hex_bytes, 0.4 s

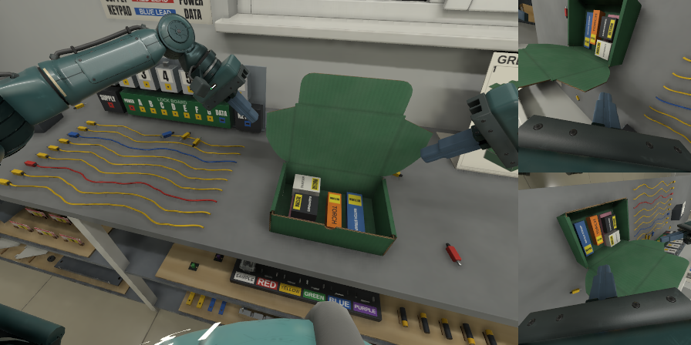R 290 250 317, -57 75 35, -75 -64 17, 0. L -16 269 480, 66 75 1, -74 64 19, 0. Base. Head 15 43. Camera 448, 0 68 73, 100 0 0

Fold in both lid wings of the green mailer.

55E58C753800807807FFF8567B9829800800800FFF800800800800800
